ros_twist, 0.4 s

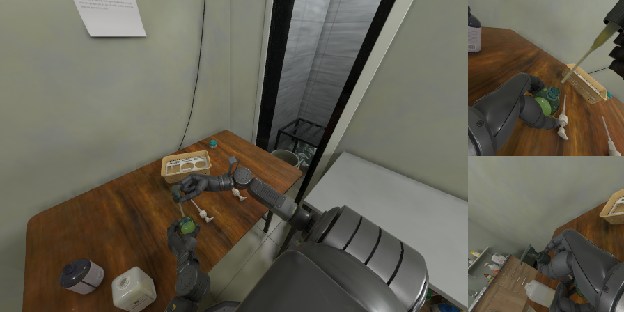R 409 -139 255, -15 99 -5, 99 15 0, 11, tips 15 29 124, 16 66 125, 6 45 63, -10 43 55, -22 42 50. L 410 -136 75, 57 -71 -42, -78 -62 0, 67, tips 15 -4 125, 21 -85 125, 4 -86 125, -12 -89 122, -27 -82 111. Base. Head -42 38. Camera 65 -60 674, 57 -53 -63, -67 -74 1

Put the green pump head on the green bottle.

right_twist: {linear: {x: 0.000, y: 0.000, z: 0.000}, angular: {x: 0.00, y: 0.00, z: 0.00}}
right_gripper: {position: 0.000}
right_thumb: {thumb_x: 0.000, thumb_y: 0.000, thumb_z: 0.000}
right_index: {index_x: 0.000, index_y: 0.000, index_z: 0.000}
right_middle: {middle_x: 0.000, middle_y: 0.000, middle_z: 0.000}
right_ring: {ring_x: 0.000, ring_y: 0.000, ring_z: 0.000}
right_little: {little_x: 0.000, little_y: 0.000, little_z: 0.000}
left_twist: {linear: {x: 0.000, y: 0.000, z: 0.000}, angular: {x: 0.00, y: 0.00, z: 0.00}}
left_gripper: {position: 0.055}
left_thumb: {thumb_x: 0.000, thumb_y: -0.003, thumb_z: 0.000}
left_index: {index_x: 0.000, index_y: 0.015, index_z: 0.000}
left_middle: {middle_x: 0.000, middle_y: 0.015, middle_z: 0.000}
left_ring: {ring_x: 0.000, ring_y: 0.015, ring_z: 0.000}
left_little: {little_x: -0.001, little_y: -0.011, little_z: 0.000}
cmd_vel: {linear: {x: 0.000, y: 0.000}, angular: {z: 0.000}}
head: {pan: 0.00, tilt: 0.00}
